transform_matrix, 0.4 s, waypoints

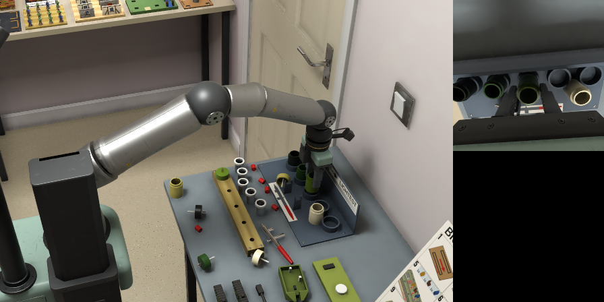R 84 -663 71, 0 0 -100, -100 0 0, 38. Base. Camera -1084 -27 1241, 74 -24 -63, -30 -95 1
matrix: -0.001 -1.000 0.000 0.084 -1.000 0.001 0.004 -0.663 -0.004 0.000 -1.000 0.071; gripper: 0.038
base: 0.000 0.000 0.000

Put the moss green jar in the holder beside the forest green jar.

matrix: 0.010 -1.000 -0.001 0.084 -1.000 -0.010 -0.003 -0.663 0.003 0.001 -1.000 0.058; gripper: 0.035
